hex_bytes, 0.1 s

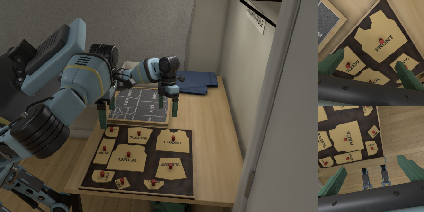R -155 513 809, 0 100 0, -7 0 -100, 110. L 59 663 1104, 1 98 -19, 48 -17 -86, 110. Base. Camera 809, 2 50 86, 100 -3 0

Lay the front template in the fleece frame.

8008008008008008000007F484B84786782F849000800800800
